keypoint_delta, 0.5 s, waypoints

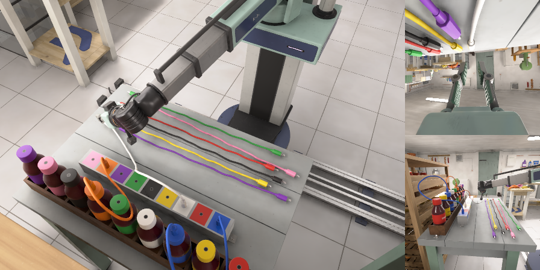R -343 805 695, -61 57 55, -67 -1 -74, 24. Base. Camera 1666, -1 80 60, 100 1 0

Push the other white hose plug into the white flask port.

R504542495503500503502500503 B500500500
